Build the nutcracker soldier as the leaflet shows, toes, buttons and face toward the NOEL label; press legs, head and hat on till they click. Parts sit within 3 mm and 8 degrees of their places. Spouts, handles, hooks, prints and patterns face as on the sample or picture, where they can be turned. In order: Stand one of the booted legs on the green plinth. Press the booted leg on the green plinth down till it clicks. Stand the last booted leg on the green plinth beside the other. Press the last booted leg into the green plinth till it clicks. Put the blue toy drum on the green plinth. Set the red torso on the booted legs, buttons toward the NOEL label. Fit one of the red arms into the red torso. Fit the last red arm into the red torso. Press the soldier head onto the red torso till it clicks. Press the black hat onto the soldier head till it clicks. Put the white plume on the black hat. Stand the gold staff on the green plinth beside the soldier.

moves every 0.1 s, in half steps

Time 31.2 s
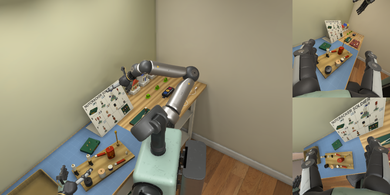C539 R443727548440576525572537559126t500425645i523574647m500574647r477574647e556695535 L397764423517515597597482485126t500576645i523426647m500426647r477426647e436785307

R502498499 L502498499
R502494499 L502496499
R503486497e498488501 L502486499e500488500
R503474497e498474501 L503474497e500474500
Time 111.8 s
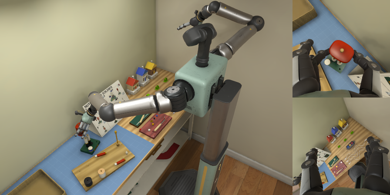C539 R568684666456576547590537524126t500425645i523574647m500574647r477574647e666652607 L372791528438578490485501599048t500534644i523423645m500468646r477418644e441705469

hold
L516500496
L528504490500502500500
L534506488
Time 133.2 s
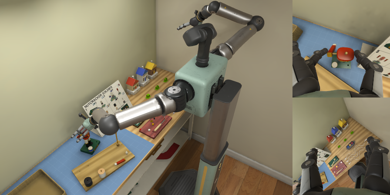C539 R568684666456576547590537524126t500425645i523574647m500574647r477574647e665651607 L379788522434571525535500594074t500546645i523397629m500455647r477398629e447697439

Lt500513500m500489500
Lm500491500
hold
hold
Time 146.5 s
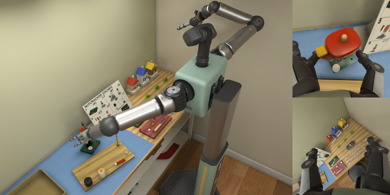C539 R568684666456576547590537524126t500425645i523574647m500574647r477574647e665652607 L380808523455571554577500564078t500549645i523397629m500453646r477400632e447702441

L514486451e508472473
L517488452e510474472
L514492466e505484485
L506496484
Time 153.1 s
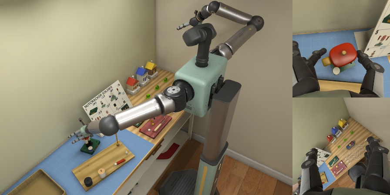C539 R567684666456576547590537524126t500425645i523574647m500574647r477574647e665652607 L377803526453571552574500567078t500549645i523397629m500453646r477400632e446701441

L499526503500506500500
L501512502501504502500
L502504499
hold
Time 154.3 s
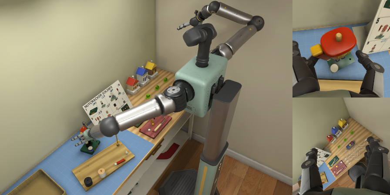C539 R568684666456576547590537524126t500425645i523574647m500574647r477574647e665652607 L382808524454570554576500564079t500549645i523397629m500453646r477400632e447702441

L488494488
L499490466e502486488
L513488449e508474473
L517488452500500500500e510476472
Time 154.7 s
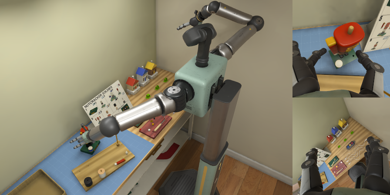C539 R568684666456576547590537524126t500425645i523574647m500574647r477574647e665652607 L382806517454571554576500565079t500549645i523397629m500453646r477400632e448699438

L512492467e508484482
L506494484e503492492
Le500494500
hold
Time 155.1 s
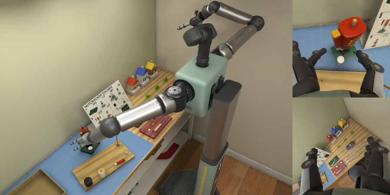C539 R568684666456576547590537524126t500425645i523574647m500574647r477574647e665651607 L383806514455571554577500564079t500549645i523397629m500453646r477400632e449697435

hold
L517500495500496500500
L534498493500490500500
L551498492500484500500e517508469
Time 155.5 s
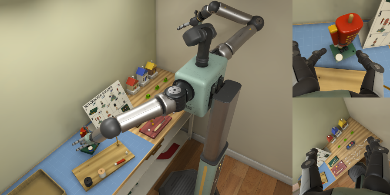C539 R568684666456576547590537524126t500425645i523574647m500574647r477574647e665652607 L387806513452571552573500568079t500549645i523397629m500453646r477400632e450697434

L560498494500478500500e520514466
L555500501500472500500e512516482
L538500513500470500500e500516504
L513504525500470500500
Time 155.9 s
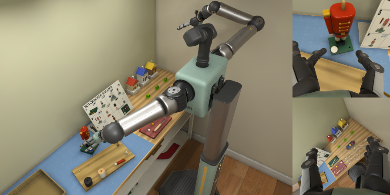C539 R568683666456576548590537524126t500425645i523574647m500574647r477574647e665651607 L397806514442571541557500582079t500549645i523397629m500453646r477400632e452700429

L489506535500468500500
L474506541500470500500
L467504542500472500500
L474502532500478500500
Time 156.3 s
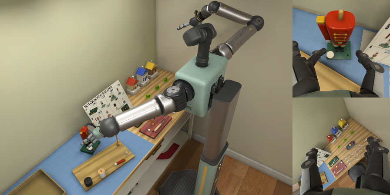C539 R568684666456576547590537524126t500425645i523574647m500574647r477574647e665651607 L392807521436571529541500591079t500549645i523397629m500453646r477400632e447703441

L484500520498486501500
L492498508498492501500
hold
hold
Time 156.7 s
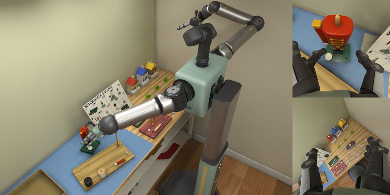C539 R568684666456576547590537524126t500425645i523574647m500574647r477574647e665652607 L389808524433571524534500594079t500549645i523397629m500453646r477400632e445705446

hold
L490498502
L481498506
L481500506
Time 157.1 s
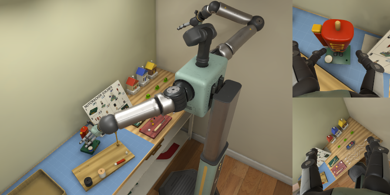C539 R568684666456576547590537524126t500425645i523574647m500574647r477574647e665652607 L387808525433571524534500594079t500549645i523397629m500453646r477400632e445705448

L487502505
L493500503
L501498497
L514496488
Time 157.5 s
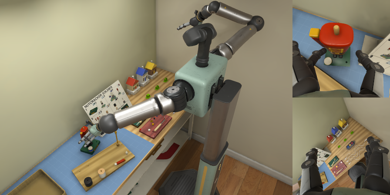C539 R568684666456576547590537524126t500425645i523574647m500574647r477574647e665652607 L385808526433571524534500594079t500549645i523397629m500453646r477400632e445705449

L526496474
L527490456
L523488445
L517488452
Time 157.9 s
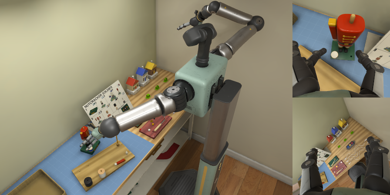C539 R568684666456576547590537524126t500425645i523574647m500574647r477574647e665652607 L390806518433571524534500594079t500549645i523397629m500453646r477400632e447703440

L513492464
L508496482
L502498495
hold
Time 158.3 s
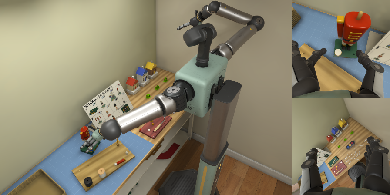C539 R568684666456576547590537524126t500425645i523574647m500574647r477574647e665651607 L392806513434571524534500594079t500549645i523397629m500453646r477400632e449702436

hold
L515502489501492497500t500499500m500502500r500497497
L532508478501484493500t500495500m500505500
L546514470502474488500t500492500m500509500
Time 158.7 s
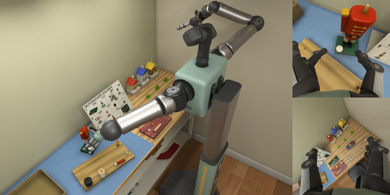C539 R568684666456576547590537524126t500425645i523574647m500574647r477574647e665652607 L395807511434572521529499596076t500548645i523397629m500454646r477401632e450702435

L555518464503468486500t500489500m500511500
L558520463502466484500m500512500e497504508
L557520461500466485500t500492500m500512500
L557520461500466485500t500491500m500512500
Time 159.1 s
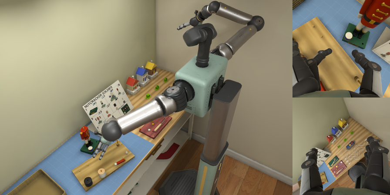C539 R568684666456576547590537524126t500425645i523574647m500574647r477574647e665652607 L408811502440580504501495600050t500537645i523397629m500469647r477401632e450703435

L559522458500466485500t500490500m500511500
L559520458500464485500t500488500m500505500
L561520459502464484500t500493500m500505500
L559520460502464484500t500495498i500501501m500507498r500497497
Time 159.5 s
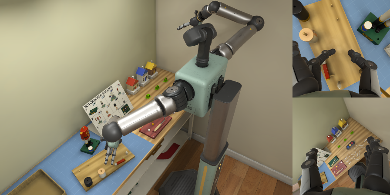C539 R568684666456576547590537524126t500425645i523574647m500574647r477574647e665652607 L419816494449585493478495598032t500527645i523397629m500477647r477401632e450707437

L557520459500466485500t500498500i500500501m500501500r500496497
L556520462500466485500t500499500m500500501
L552518463500468485500t500493499i500503502m500508498r500498498
L542514470502476488500t500499500i500501500m500499500r500498498
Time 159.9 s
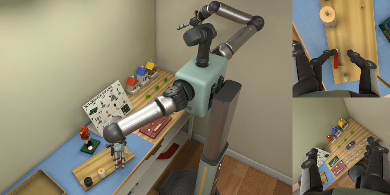C539 R568684666456576547590537524126t500425645i523574647m500574647r477574647e665652607 L432821484463591482453499588022t500523645i523401632m500483646r477399630e450710438

L528508480501482493500t500498499m500502499r500499499
L515504489500490496500t500500501i500498498m500496501
Lm500497501
Li500495496
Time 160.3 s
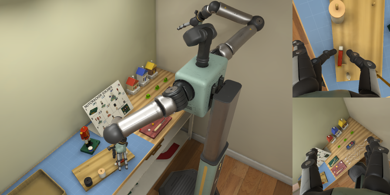C539 R568684666456576547590537524126t500425645i523574647m500574647r477574647e665652607 L435822483467592480447499585025t500523645i523403634m500480646r477398629e450710437

hold
L501502497
L504514498500502500500
L504528498i500498498
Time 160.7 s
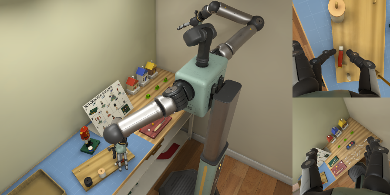C539 R568684666456576547590537524126t500425645i523574647m500574647r477574647e665652607 L435823483467592480448500585026t500523645i523399630m500479647r477398629e450711437

L502538499498502501500
L503540501
L502534499500502500500i500498498
L502526499
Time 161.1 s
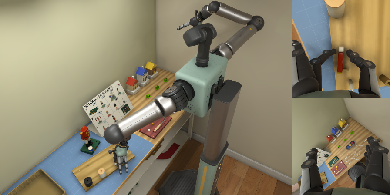C539 R568684666456576547590537524126t500425645i523574647m500574647r477574647e665652607 L435832483466592479449501586026t500523645i523399631m500479647r477398629e450715440

hold
L501502497i500497497
Lt500497500i500498498m500502500
Lt500494500m500505500
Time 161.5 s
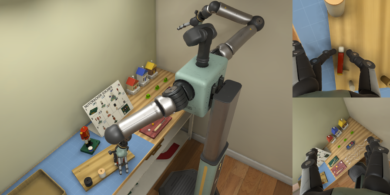C539 R568684666456576547590537524126t500425645i523574647m500574647r477574647e665652607 L435833483466592480449500586024t500522645i523400631m500480647r477398629e450716441

hold
Lt500494500m500505500
Lt500494500m500505500
Lt500494499m500505500
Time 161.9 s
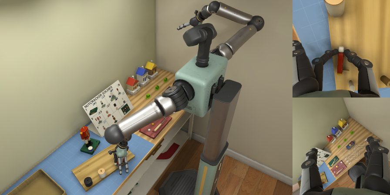C539 R568684666456576547590537524126t500425645i523574647m500574647r477574647e665652607 L435833483466592480449500586014t500517646i523400632m500485647r477398629e450716441

Lt500498500m500501500
Lt500493497i500499499m500510496r500502502
Lt500487494i500502501m500519491r500506505
Lt500485493i500505504m500522489
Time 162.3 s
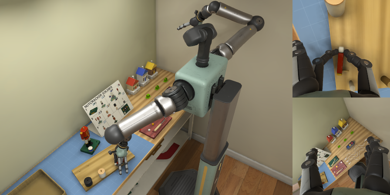C539 R568684666456576547590537524126t500425645i523574647m500574647r477574647e665652607 L435833483466592480449500586010t500514645i523403634m500486646r477401632e450716441

L502500499t500491496i500506505m500514494r500506505
Lt500493498i500505503m500511496r500506505
Li500503502r500507505
Li500503502r500507505
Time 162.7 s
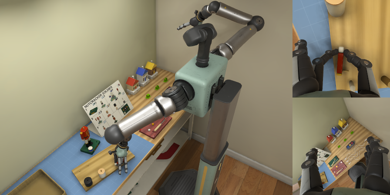C539 R568684666456576547590537524126t500425645i523574647m500574647r477574647e665652607 L435833483466592480449500586010t500514645i523410639m500486646r477409638e450716441

Lt500491496i500505503m500514494
L500498500t500493497m500512495r500505503
L500482500503498501500r500503502e497488499
L497462503505494502500i500503502
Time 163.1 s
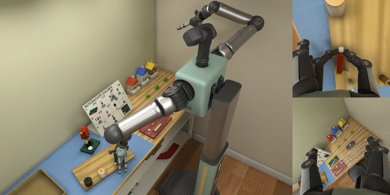C539 R568684666456576547590537524126t500425645i523574647m500574647r477574647e665652607 L435832483466592480449500586010t500514645i523414642m500486646r477413641e450715440

L487442516510480504500i500503502r500502501
L478430531518464508500r500501500
L471418540526452511500t500492497i500501500m500513495
L469412545529448512500t500490496i500499499m500515493r500502501
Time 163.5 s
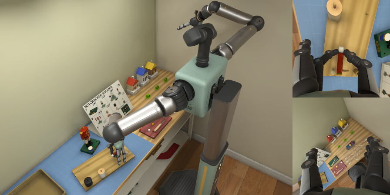C539 R568684666456576547590537524126t500425645i523574647m500574647r477574647e665652607 L430815490465593486427483566010t500515645i523417643m500486646r477415642e450709438

L467410546531446511500t500489495i500500499m500518492r500504502
L469412545530446509500t500487495i500502501m500520491
L468410543529446507500t500486493i500504502m500522489e489466511
L469410545529446507500t500484493i500504502m500525488r500503501e485454515
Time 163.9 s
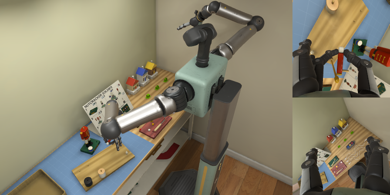C539 R568684666456576547590537524126t500425645i523574647m500574647r477574647e665652607 L423795500464593492410467527010t500514644i523419644m500487646r477419644e448703437

L467416546531446507500e485446517
L468426548531446507500t500485493r500503501e484442524
L466444549530446505500i500502500e484452528
L464466549532446504500e487470527
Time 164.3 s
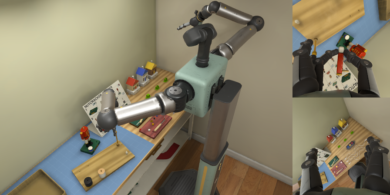C539 R568684666456576547590537524126t500425645i523574647m500574647r477574647e665652607 L415781511462592499409462481009t500514644i523422645m500487646r477422645e445691442

L464498549531446502500
L461526551533446501500
L459546554533446501500
L459556554533448501500
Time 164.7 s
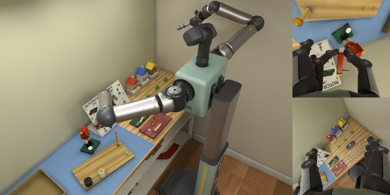C539 R568684666456576547590537524126t500425645i523574647m500574647r477574647e665652607 L406788523460592506426472438009t500514644i523423645m500487646r477422645e443693449

L459560554534448499500
L461560553534448499500
L464556549532452498500
L468550543530458499500
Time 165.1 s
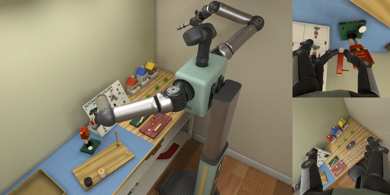C539 R568684666456576547590537524126t500425645i523574647m500574647r477574647e666652607 L399799534459591511451489413009t500514644i523423645m500487646r477422645e442703458

L476536531522468500500
L485524521515480500500
L493512509508490499500t500487495m500521490
Lt500492497i500500501m500514494r500501501
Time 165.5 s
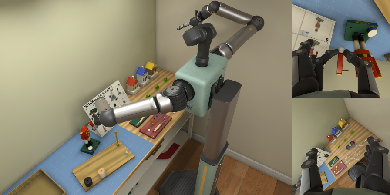C539 R568684666456576547590537524126t500425645i523574647m500574647r477574647e666652607 L395805540458590515467500405010t500514645i523423645m500487646r477422645e442708462

L501498497501500502500t500494498m500511496
Lr500501500
hold
L500498496m500512495
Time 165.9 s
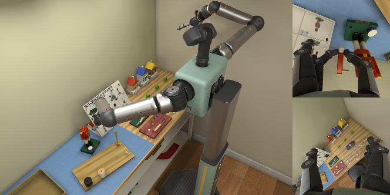C539 R568684666456576547590537524126t500425645i523574647m500574647r477574647e666652607 L395805540457589515467500406011t500515645i523423646m500486646r477423645e442708462

L497498488
L494498481502502499500
L493498477
L493498477502502499500
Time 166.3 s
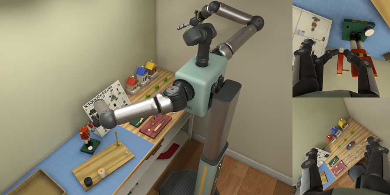C539 R568684666456576547590537524126t500425645i523574647m500574647r477574647e666652607 L393805536458589516466501406011t500515645i523423646m500486646r477423645e443707459

L495498483
L498498490
L499498492
L497500493502500504500
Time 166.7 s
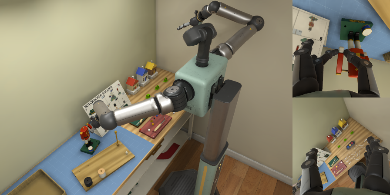C539 R568684666456576547590537524126t500425645i523574647m500574647r477574647e666652607 L392805534458589517466502406011t500515645i523423646m500486646r477423645e443707457

L494508496507500521500
L491512499513500536500
L495510498510500528500t500492497i500500499m500513495r500499500
L498500496504500509500t500491496m500516493
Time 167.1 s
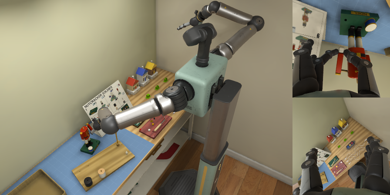C539 R568684666456576547590537524126t500425645i523574647m500574647r477574647e666652607 L391807534443579522466501406010t500515645i523423646m500486646r477422645e445710452

L505492496495500483500t500489496m500518492
L511484495487500462500t500491496i500499500m500516493
L514478496482500451500t500489496m500518492
L513478495483500453500t500488495m500521490
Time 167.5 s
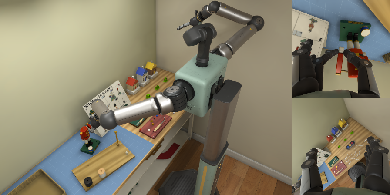C539 R568684666456576547590537524126t500425645i523574647m500574647r477574647e665652607 L393804533466593514465501406010t500514645i523422645m500486646r477422645e443707458

L509484496490498470500t500486494m500523489
L505494496498498490500t500485493m500525487
L498506496507500517500t500490496i500501500m500518492r500501500e502502480
L492516497514500540500t500494498m500512495
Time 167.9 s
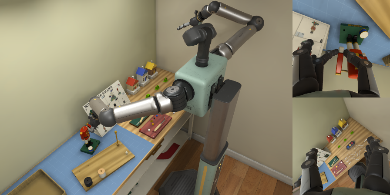C539 R568684666456576547590537524126t500425645i523574647m500574647r477574647e666652607 L393804533466593514465501406010t500514645i523423645m500486646r477423645e442706460

L489518500518500549500t500493498m500513495
L489516500517500547500t500491496m500516493
L494510500510498530500t500489496i500499500m500518492
L499502498504498509500t500488495m500521490r500499500
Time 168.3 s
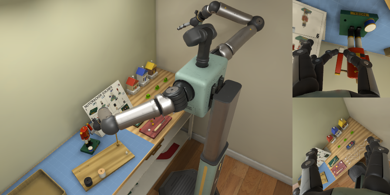C539 R568684666456576547590537524126t500425645i523574647m500574647r477574647e665652607 L391807534443579522466501406010t500514645i523422645m500486646r477423645e445710452

L504490498495500483500t500486494m500523489
L510484494487502462500t500492497i500501500m500516493r500500501
L513478495483500453500t500490496m500518492r500501500
L515478494483498453500t500488495m500521490r500501500e484476565
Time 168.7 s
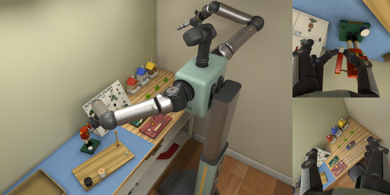C539 R568684666456576547590537524126t500425645i523574647m500574647r477574647e665652607 L392805533462591515465501406010t500514645i523423645m500486646r477422645e443708457

L509482496489498468500t500487494i500499500m500523488
L503494497498500490500t500485493m500525487
L497508497508500518500t500488495m500522490
L492516497514500540500t500486494m500524488
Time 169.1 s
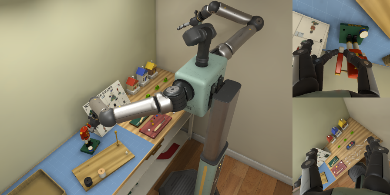C539 R568684667456576547590537524126t500425645i523574647m500574647r477574647e665652607 L393804533466593514466501406010t500514645i523422645m500486646r477423645e442706460

L491518499518500549500t500488495m500522490
L489516500517500547500t500486494m500524488
L493510499510498530500m500525487
L500502500504498509500
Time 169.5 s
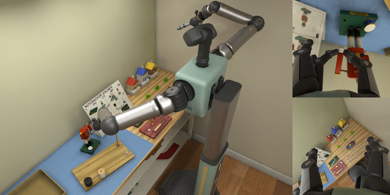C539 R568684666456576547590537524126t500425645i523574647m500574647r477574647e665652607 L391807534443579522466501406009t500514644i523422645m500486646r477423645e445711451

L506492498495500483500
L511484495488500466500t500487495m500523489
L508484494491500473500t500485494m500525487e488478529
L505494496497500488500e494488516
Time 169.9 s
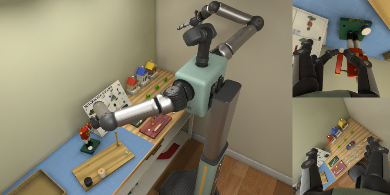C539 R568684667456576547590537524126t500425645i523574647m500574647r477574647e665652607 L392805533458589517465501406009t500514645i523422645m500486646r477423645e444708455

Lt500488495m500522490
Lt500486494m500524488
Lm500526487
hold
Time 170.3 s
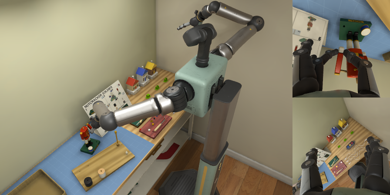C539 R568684666456576547590537524126t500425645i523574647m500574647r477574647e665652607 L392805533458589517465501406009t500514645i523422645m500486646r477423645e443708455

L497502499505500511500
L492510501511502532500
L491512499512500534500
L496504495508500518500
